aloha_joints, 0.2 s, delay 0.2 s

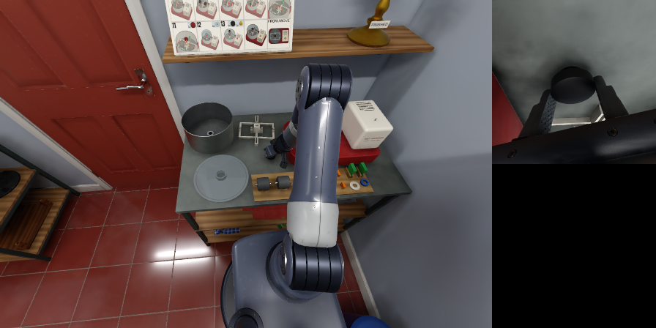R joints 10 57 93 64 14 -89, 576 -40 29, 42 15 -90, -32 95 1, 50. Torso joints 539. Base. Camera 13 146 773, 57 -6 -82, -11 -99 0
[0.172, 0.995, 1.630, 1.118, 0.246, -1.562, 0.46, 0.539, 0.000, 0.000, 0.000]

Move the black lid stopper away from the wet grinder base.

[0.171, 0.997, 1.626, 1.101, 0.247, -1.544, 0.56, 0.539, 0.000, 0.000, 0.000]
